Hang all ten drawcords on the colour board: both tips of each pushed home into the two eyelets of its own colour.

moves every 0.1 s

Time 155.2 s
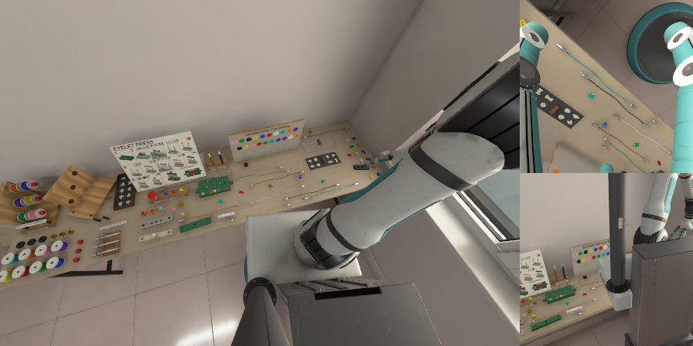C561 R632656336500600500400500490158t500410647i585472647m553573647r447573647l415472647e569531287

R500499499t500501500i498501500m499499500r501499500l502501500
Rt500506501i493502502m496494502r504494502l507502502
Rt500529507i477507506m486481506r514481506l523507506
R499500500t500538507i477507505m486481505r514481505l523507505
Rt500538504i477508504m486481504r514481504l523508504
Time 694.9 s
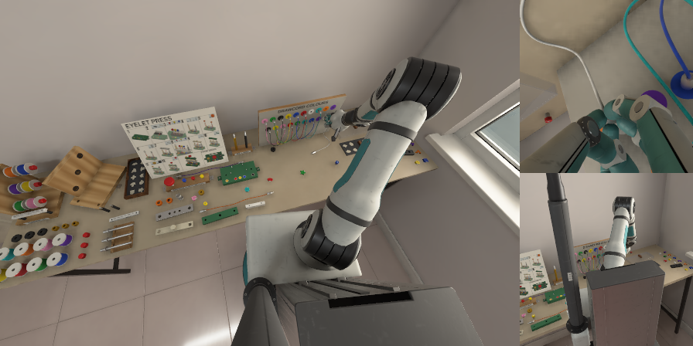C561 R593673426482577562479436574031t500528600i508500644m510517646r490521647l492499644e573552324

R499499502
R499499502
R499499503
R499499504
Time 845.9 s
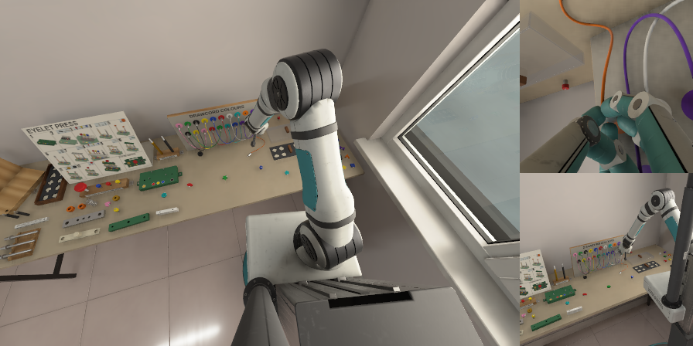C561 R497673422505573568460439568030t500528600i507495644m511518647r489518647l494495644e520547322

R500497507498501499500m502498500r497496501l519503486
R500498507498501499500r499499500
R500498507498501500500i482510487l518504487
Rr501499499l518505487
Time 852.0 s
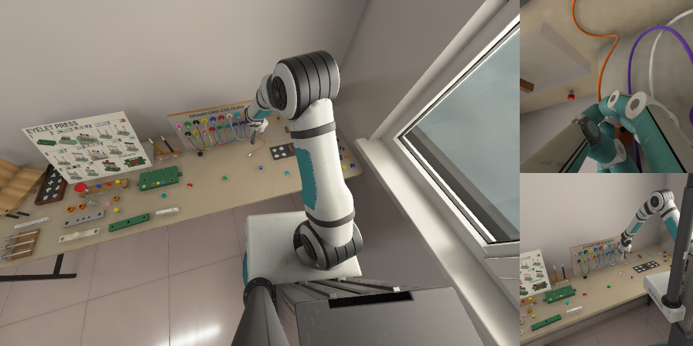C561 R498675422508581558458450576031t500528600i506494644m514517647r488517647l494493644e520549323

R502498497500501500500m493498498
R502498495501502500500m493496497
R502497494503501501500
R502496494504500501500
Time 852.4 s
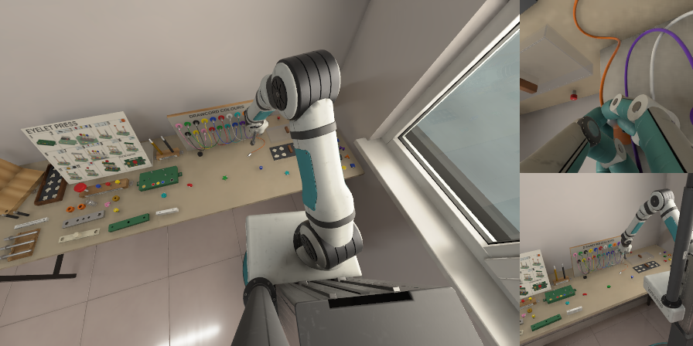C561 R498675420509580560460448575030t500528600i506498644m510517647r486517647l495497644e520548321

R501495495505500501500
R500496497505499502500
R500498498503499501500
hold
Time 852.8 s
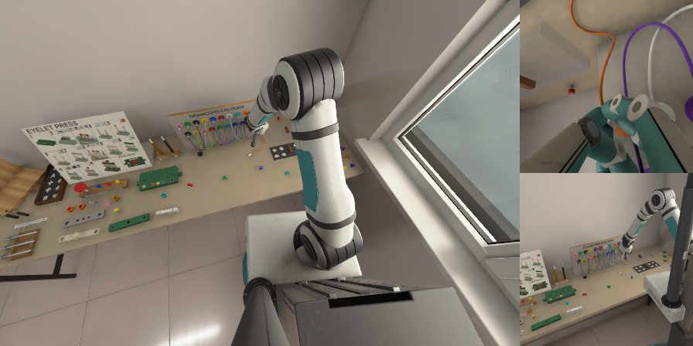C561 R498674419507576564460443572031t500528600i506498644m510517647r486517647l495497644e520547320

R501499499
hold
hold
R498500498
R496500498499501500500
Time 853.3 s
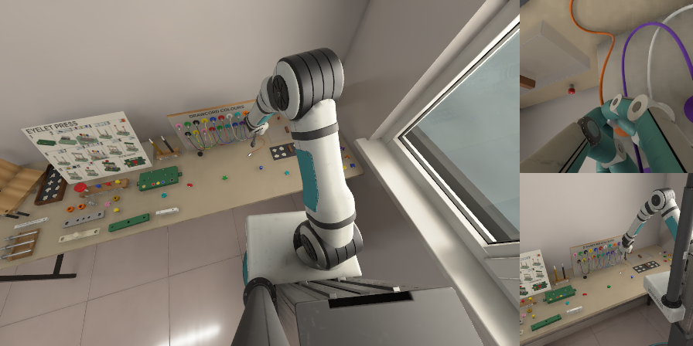C561 R497674419507576564460443572030t500528600i506498644m510517647r486517647l495497644e520547320

R497500499
R499499500
R500499501
R500499501
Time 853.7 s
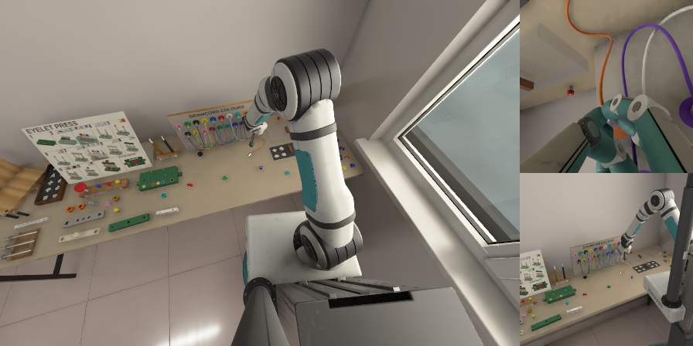C561 R496674419508577564460444573031t500528600i506498644m510517647r486517647l495497644e519547321

R500499501
R501499501
R501499501
R501498501
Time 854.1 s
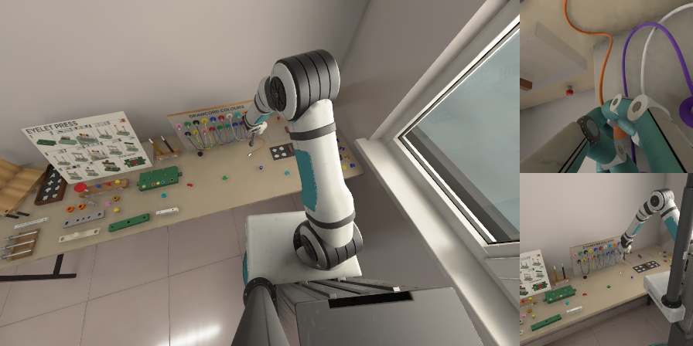C561 R496674420508577564460444573031t500528600i506498644m510517647r486517647l495497644e519548321

R500498501
hold
hold
hold
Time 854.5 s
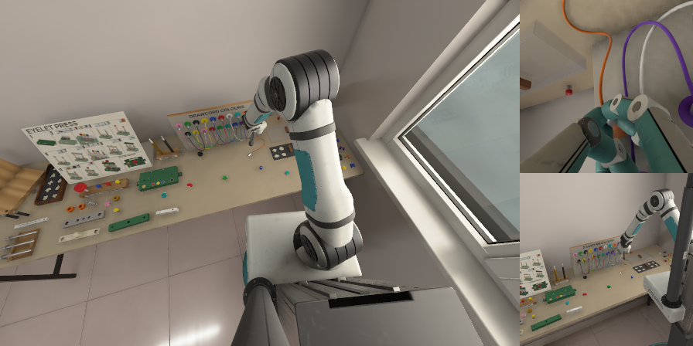C561 R496674421508577564460444573030t500528600i506498644m510517647r486516647l495497644e519548321

R501499500
R501499501
R501499502
R501499502
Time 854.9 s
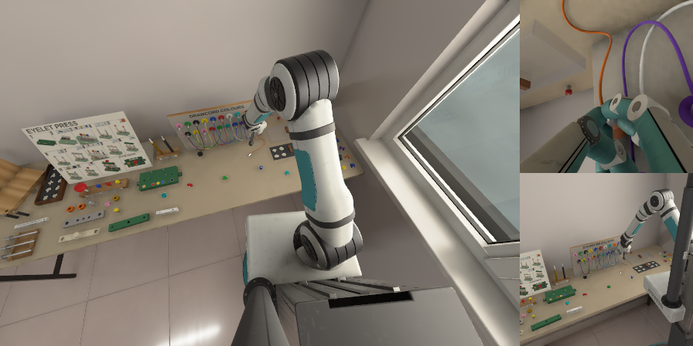C561 R496674421508577564460444573030t500528600i506497644m510517647r486516647l495497644e519548322

R501499502
Rm503500500r504500500
Rm505500500r506501500
Rm506500500r508501500
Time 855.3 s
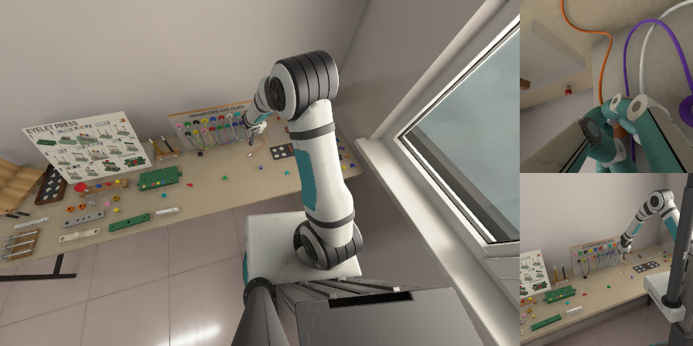C561 R496674421508577564460444573031t500528600i506497644m513516647r487516647l495496644e519548322

Rm503500500r509501499
Rm499500500r509502498
Rm495500500r510502497
R500498501
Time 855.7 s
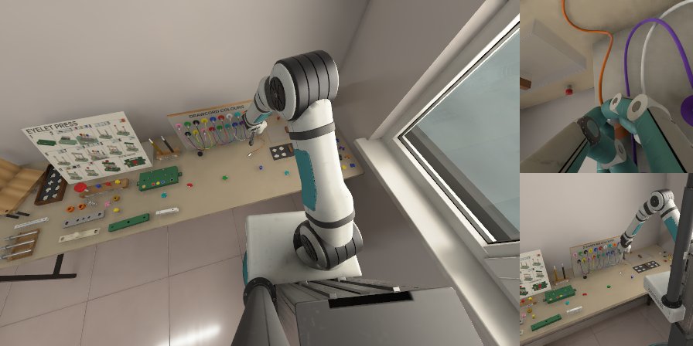C561 R496674421508577564461444573030t500528600i506497644m513517647r488517647l495497644e519548322

hold
R500497502
R501497503500500500500
R501497504499500500500
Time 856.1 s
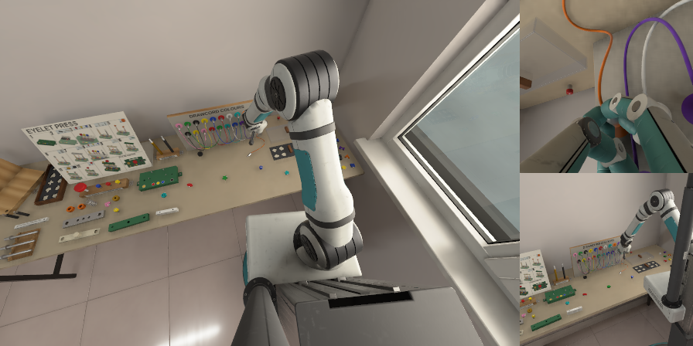C561 R496674422508577563461445573030t500528600i506497644m512517647r488517647l495496644e519548322

R501497505m500500499r500500499
R501497505499500500500m499500499r499499499
R501497505
R501497505500500500500m498500499
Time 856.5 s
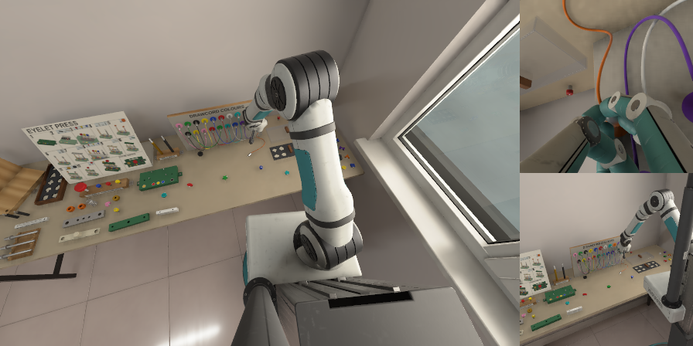C561 R496673423509578561461446574030t500528600i506495644m512516646r488516646l495494644e520548322

Rm498500500
Rr500501501
Rm499500501
hold
Rm505509500r497505500
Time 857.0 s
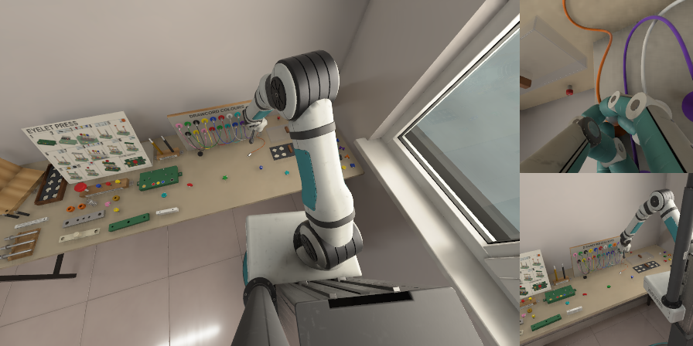C561 R496673423509579561460446574030t500528600i506494644m512517647r487517647l495494644e520548322

hold
Rm505508499
Rm504505499
Rm504505501
Rm504506503
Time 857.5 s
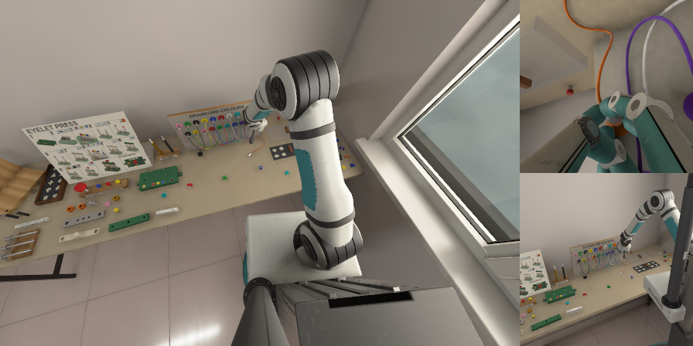C561 R496673423509579561460446574037t500528600i506495644m515521644r485521647l495494644e520548322

Rm503505504r499502500
Rm501503504
Rm500502503
hold
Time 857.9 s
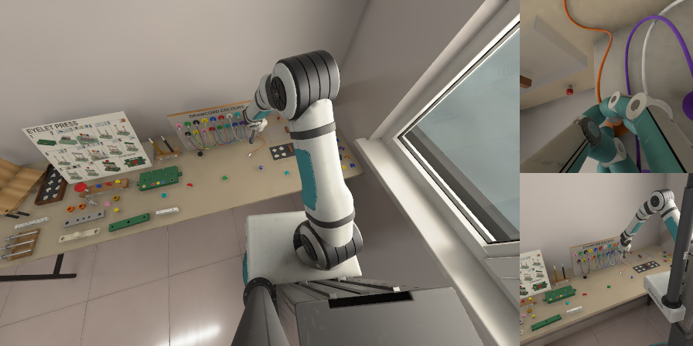C561 R496673423508578561460446574037t500528600i506495644m515521647r484521646l495494644e520548322

Rm499500499r500501501
Rr501501501
Rm500501499r501502502
hold
R500498506500500500500r502503501
R500497508m501502500r502503500
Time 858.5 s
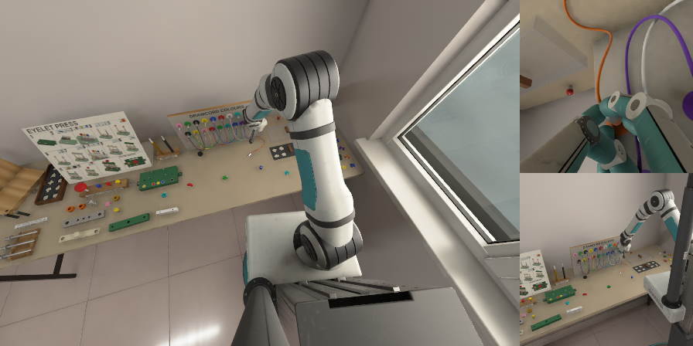C561 R496673423509579561461446575036t500528600i506494644m515520646r485520647l495494644e519548323

R499497510500500500500m500502501r500501499
R498498511m500504501r499503498
R499499511m499508503r498507500
R499500511m499514504r497513502
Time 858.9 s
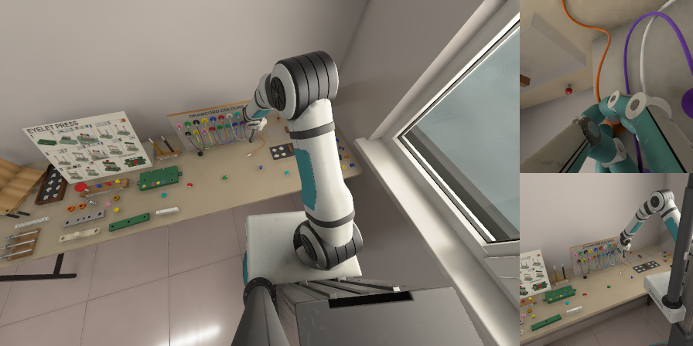C561 R496673424508579561460447575032t500528600i506494644m515516645r486516644l495493644e519549324

R500501512m499518505r496518505
R499501512500501500500m499523504r496523506
R499499512
hold
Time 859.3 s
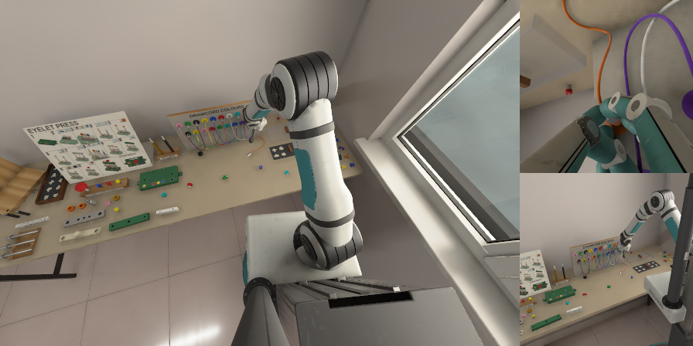C561 R496673425508579561460446574035t500528600i506495644m515519646r485519646l495495644e519549324

Rm500505500r500505502
Rm500507500r500507503
R498498513m500510501r500510504
Rm500516503r499516505
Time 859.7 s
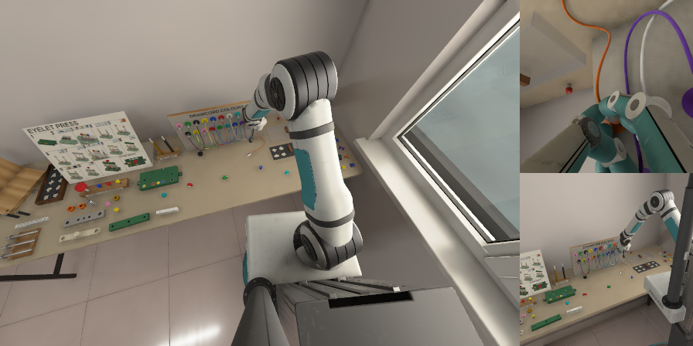C561 R496673425509578561460446574031t500528600i506494644m515515644r485516646l495493644e519549324

Rm500522505r498521505
R500499507m499526505r498525505
R502499500
R502497497m500504501r499503499
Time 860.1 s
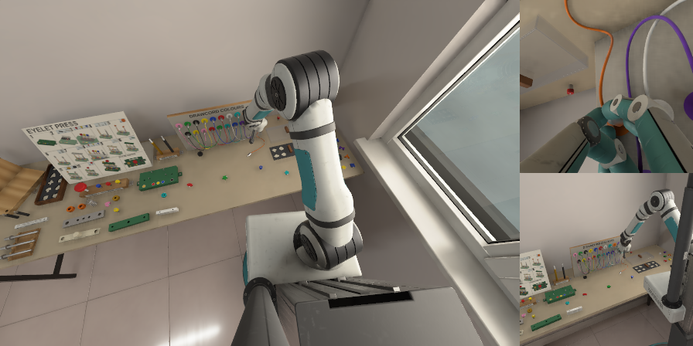C561 R497673422509578561460446574040t500528600i506499644m515523646r485524649l495499643e519548322

R501496499m500501501r499499497
Rm500498501r497497497
Rm501498501r497497497
Rm501498501r499499500
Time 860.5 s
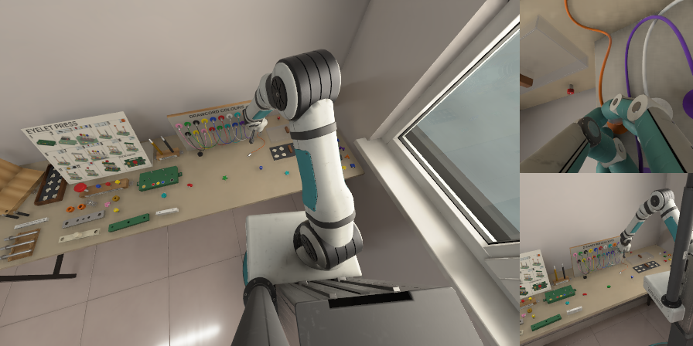C561 R497673422509579561461447575037t500528600i506498644m515521647r483520644l495498644e520548321

Rm501500500r501500501
Ri498501498l502498498
Ri509497501l491497501
Ri509497501r501501501l491497501
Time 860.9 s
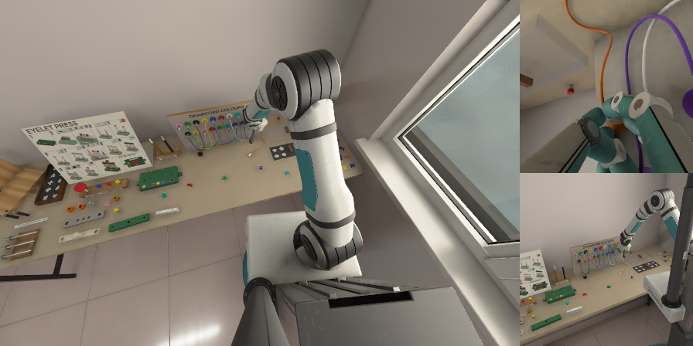C561 R497673422509579561461447575037t500528600i510496644m516521647r484521646l491496644e520548321

Ri510498501l491498502
Ri505499502l495499502
Ri502500501l498500501
hold
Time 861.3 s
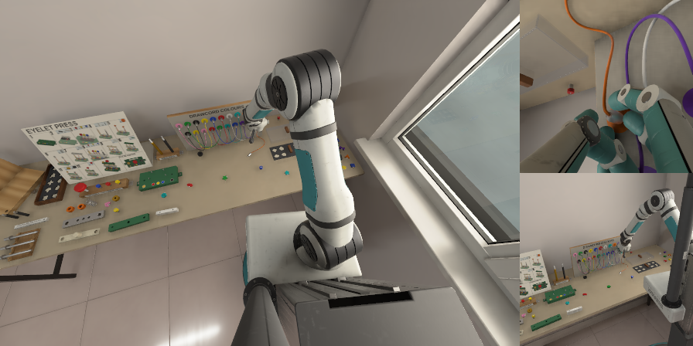C561 R497672422509579561461447575038t500528600i516495646m516521647r484521647l484495646e520548321

Ri499500500r501501500
hold
hold
hold
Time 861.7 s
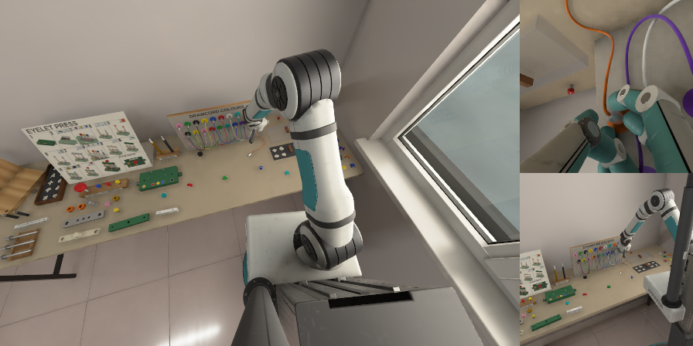C561 R497673422509579561461447575038t500528600i516495646m516521647r485522647l484495646e520548321

hold
hold
Rr499499500
R501499498
R503496491
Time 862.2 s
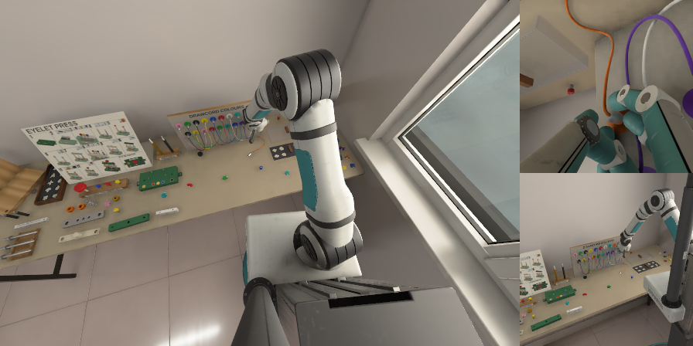C561 R497672421509579561461447575038t500528600i516495646m516521647r484521647l484495646e520548321

R505492482
R507488472498497500500i500500501l500500501
R506486467495494499500
R504487471493491498500r501500500
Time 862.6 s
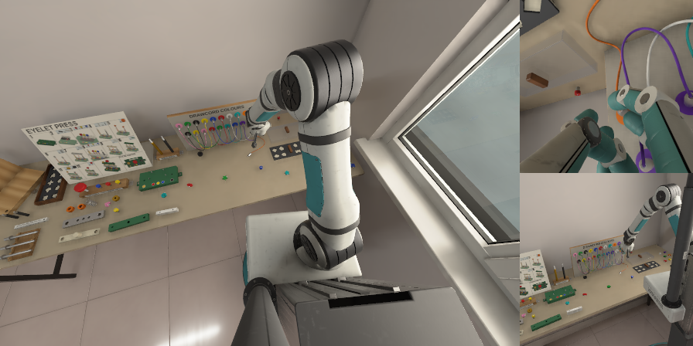C561 R499667410506581558456450575038t500528600i516495647m516521647r484521647l484495647e523541314

R501491477492489498500
R500493481492489498500
R500492482492489498500
R500491482492488497500
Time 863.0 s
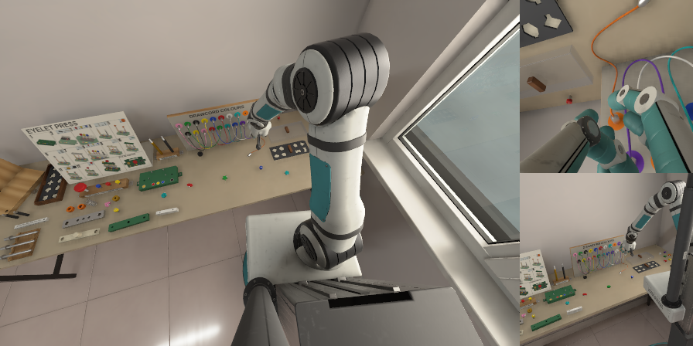C561 R499664401500587549442461571037t500528600i516495647m516521647r485521647l484495647e527536307

R500492482492488497500
R499493484493490497500
R499495489496493498500
R500498495498497499500
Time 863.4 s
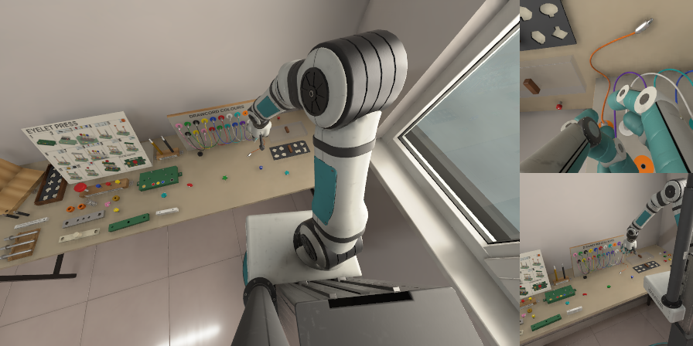C561 R498662396498591541431469566037t500528600i516495647m516521647r485521647l484495647e529534303

hold
hold
hold
hold
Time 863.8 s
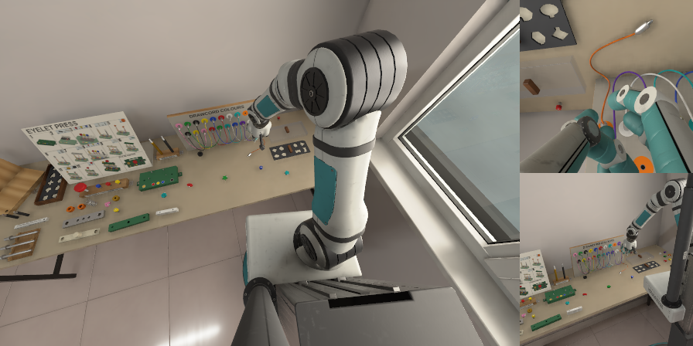C561 R498662396498591541431469566037t500528600i516495647m516521647r485521647l484495647e529534303

B500498500
B502488500
B505473500
B508462500
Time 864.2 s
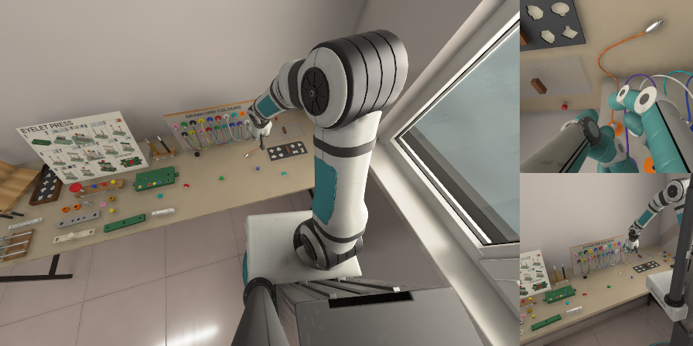C561 R499662396498591541431469566037t500528600i516495647m516521647r485521647l484495647e528534303

B508461500
B505472500
B502488500
hold
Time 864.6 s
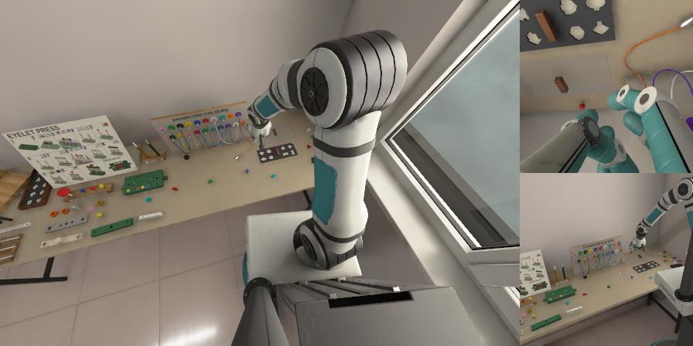C561 R497662396498591541432469566037t500528600i516495647m516521647r485521647l484495647e527534303

hold
hold
hold
hold
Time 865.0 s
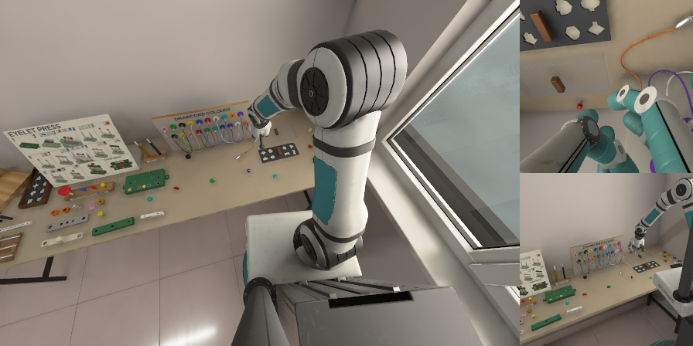C561 R498662396498591541431469566037t500528600i516495647m516521647r485521647l484495647e529534303

hold
hold
R501499498500499500500
R500499492499494501500
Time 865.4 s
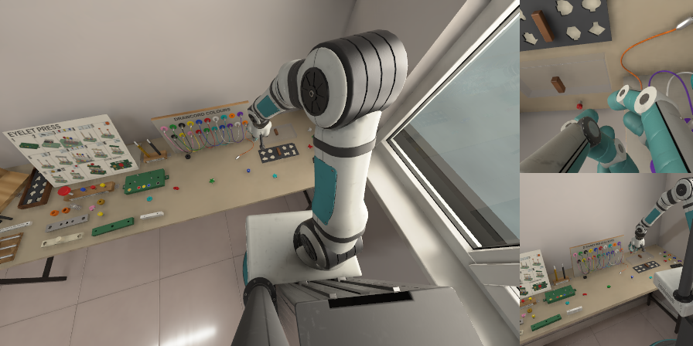C561 R498662395497591540430469565037t500528600i516495647m516521647r485521647l484495647e529534303

R498498485497488501500
R497498481495484501500
R496499479494482501500
R494500480494479501500
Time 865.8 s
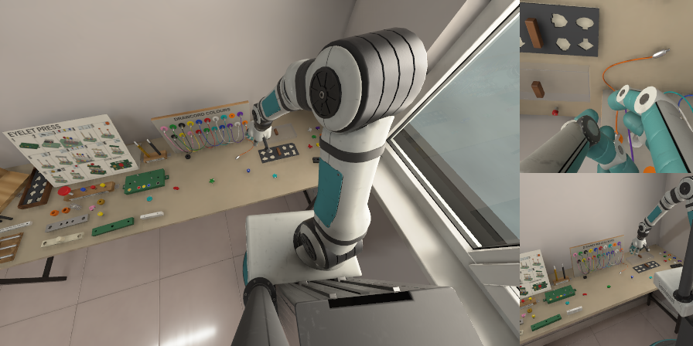C561 R496662387487594532417472548037t500528600i516495647m516521647r485521647l484495647e531532300

R492503482494476500500
R490505484494474499500
R488508488494472497500
R486511493494470496500
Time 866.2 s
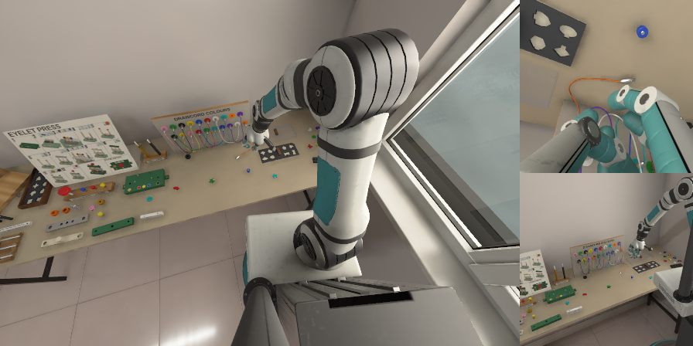C561 R490665381481597516403478513037t500528600i516495647m516521647r485521647l484495647e530533302

R485513497494470495500
R484515500496470495500
R482517504497470494500
R481518506498470493500
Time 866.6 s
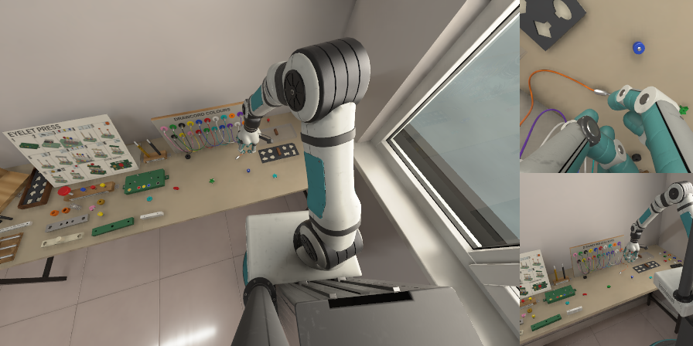C561 R482673381486599502406487470037t500528600i516495647m516521647r485521647l484495647e524539312

R481519508499471493500
R480519508500472494500
R482517508501474495500
R484514507501478496500
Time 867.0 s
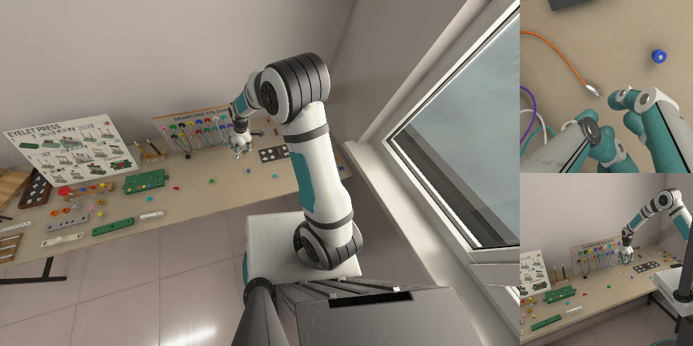C561 R474681385495600498425495434037t500528600i516495647m516521647r485521647l484495647e515548320

R488511505501483497500
R492508503502488497500
R496503501501494499500
R499500499500498500500
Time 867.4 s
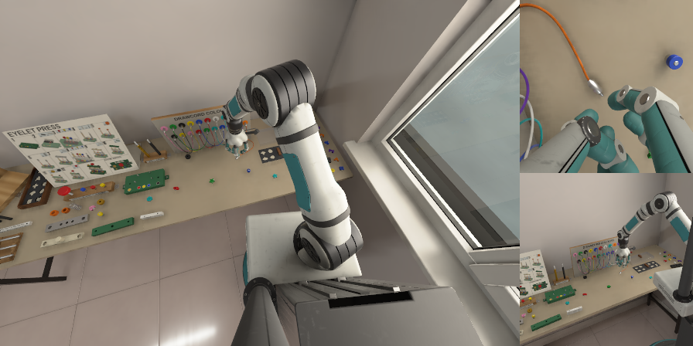C561 R471684386499600498436498423037t500528600i516495647m516521647r485521647l484495647e511553322

hold
hold
R501508506501500500500
R501517512501499500500
R500523515500498500500
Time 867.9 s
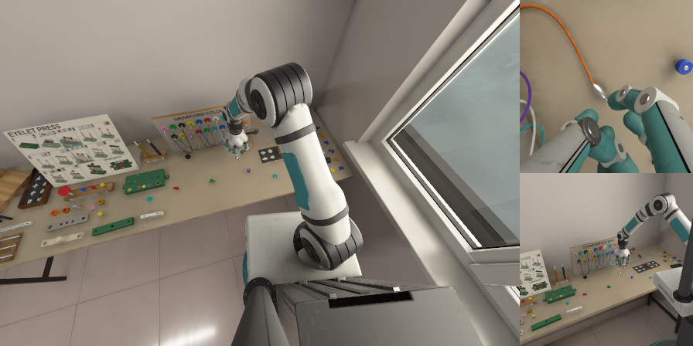C561 R471688389499600499436498423037t500528600i516495647m516521647r485521647l484495647e510556325

R500525514500498501500
R500525509
R501523504501499500500
R501518501
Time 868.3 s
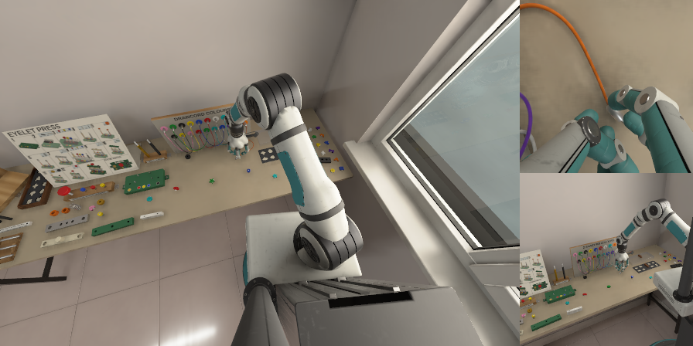C561 R471700393499600498438498421037t500528600i516495647m516521647r485521647l484495647e508565331

R500512499
R501505499
R501500499
hold
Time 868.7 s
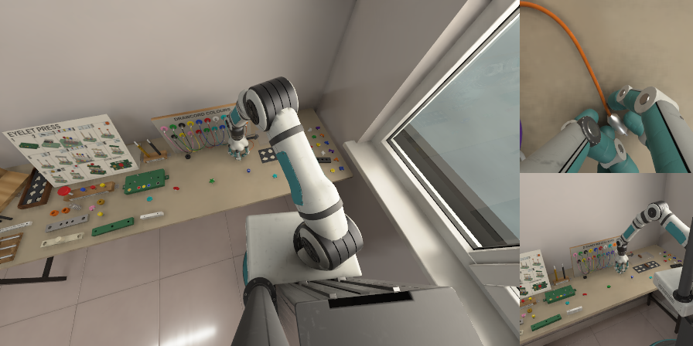C561 R470703393499600499438499421037t500528600i516495647m516521647r485521647l484495647e507567332

hold
Rm494492500r506492500
hold
hold
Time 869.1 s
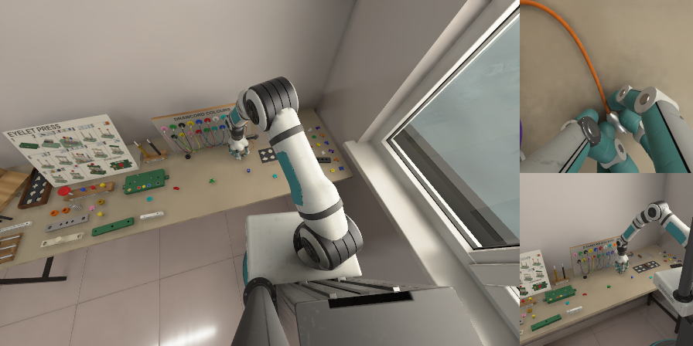C561 R470703393499600499438499421029t500528600i516495647m513515648r488515647l484495647e507567332

Rm495495499r504494499
Rm492494497r506494498
Rm490494496r508494497
Rm489495495r511496496
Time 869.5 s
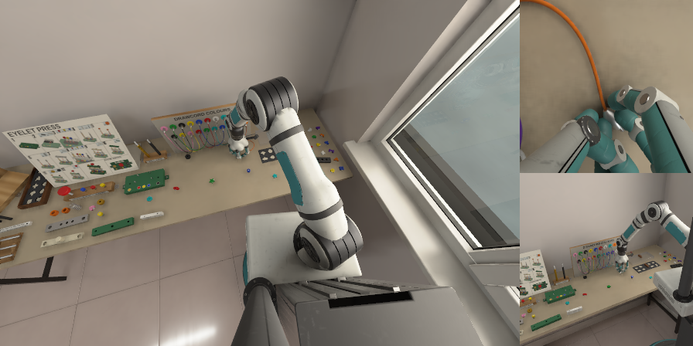C561 R470703393499600499438499421023t500528600i516495647m511511647r488510647l484495647e507567332

Rm488498494r513499495
Rm488502495r514502495
hold
hold
